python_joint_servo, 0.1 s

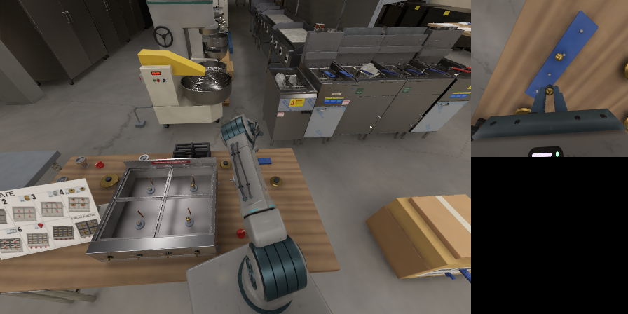R joints 6 72 -29 64 37 52 28, 672 -223 65, 1 1 -100, -93 -37 -1, 15. Torso joints 602. Base. Head -21 46. Camera -2 121 854, 64 -25 -72, -36 -93 0
arm.servo_j([0.099, 1.259, -0.510, 1.118, 0.648, 0.916, 0.491])
arm.gripper.move(0.015)
torso.move(0.602)
base.move(0.000, 0.000, 0.000)
head.move(-0.372, 0.809)

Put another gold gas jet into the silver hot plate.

arm.servo_j([0.028, 1.190, -0.477, 1.166, 0.583, 0.928, 0.226])
arm.gripper.move(0.000)
